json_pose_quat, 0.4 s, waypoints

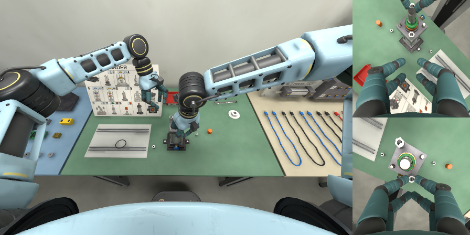R 365 -31 202, 8 3 -100, 46 -89 1, 7, tips 19 -10 130, 19 13 130, -19 6 128, -19 -5 128. L 489 80 228, -25 -24 -94, -70 71 0, 22, tips 18 19 131, 19 -19 131, -19 -19 131, -19 19 131. Base. Head 0 54. Camera 127 1 622, 58 0 -81, 0 -100 0
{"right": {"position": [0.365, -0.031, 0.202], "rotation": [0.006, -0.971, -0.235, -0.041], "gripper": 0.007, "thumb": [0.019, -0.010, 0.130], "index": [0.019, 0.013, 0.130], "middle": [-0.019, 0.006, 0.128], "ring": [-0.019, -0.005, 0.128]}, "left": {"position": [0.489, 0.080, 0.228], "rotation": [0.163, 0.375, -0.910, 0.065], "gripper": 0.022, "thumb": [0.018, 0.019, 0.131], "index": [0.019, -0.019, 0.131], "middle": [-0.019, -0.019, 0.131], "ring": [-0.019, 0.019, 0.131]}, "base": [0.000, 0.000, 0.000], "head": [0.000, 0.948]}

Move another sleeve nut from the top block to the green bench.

{"right": {"position": [0.377, -0.041, 0.203], "rotation": [0.025, -0.797, -0.602, -0.034], "gripper": 0.000, "thumb": [0.019, 0.004, 0.123], "index": [0.019, -0.010, 0.119], "middle": [-0.019, -0.009, 0.120], "ring": [-0.019, 0.009, 0.120]}, "left": {"middle": [-0.019, -0.019, 0.130]}}
